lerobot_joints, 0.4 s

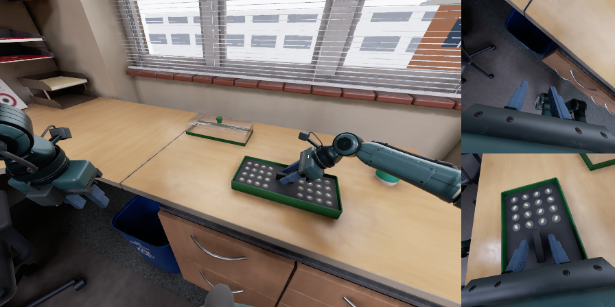R joints 68 57 -74 90 105 -54 -43, 544 -213 791, 27 60 -76, 91 -41 0, 41. L joints 95 75 -83 129 -92 91 -127, 382 293 887, 22 -1 -98, 0 -100 1, 42. Torso joints 259. Base. Head -3 36. Camera 117 -4 1203, 81 -4 -59, -5 -100 0
{"right_j1.pos": 67.9, "right_j2.pos": 56.9, "right_j3.pos": -74.4, "right_j4.pos": 90.1, "right_j5.pos": 104.8, "right_j6.pos": -54.4, "right_j7.pos": -43.2, "right_grip.pos": 37, "left_j1.pos": 94.8, "left_j2.pos": 75.2, "left_j3.pos": -83.1, "left_j4.pos": 128.7, "left_j5.pos": -91.7, "left_j6.pos": 90.5, "left_j7.pos": -126.8, "left_grip.pos": 38, "t1.pos": 259.0, "forward.pos": 0.0, "left.pos": 0.0, "turn_left.pos": 0.0, "pan.pos": -2.9, "tilt.pos": 35.9}

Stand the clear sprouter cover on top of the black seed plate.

{"right_j1.pos": 71.3, "right_j2.pos": 62.0, "right_j3.pos": -71.7, "right_j4.pos": 94.4, "right_j5.pos": 106.3, "right_j6.pos": -59.5, "right_j7.pos": -39.9, "right_grip.pos": 37, "left_j1.pos": 92.5, "left_j2.pos": 73.6, "left_j3.pos": -82.9, "left_j4.pos": 117.1, "left_j5.pos": -100.0, "left_j6.pos": 86.0, "left_j7.pos": -131.6, "left_grip.pos": 56, "t1.pos": 259.0, "forward.pos": 0.1, "left.pos": 0.2, "turn_left.pos": 0.0, "pan.pos": -2.9, "tilt.pos": 35.9}
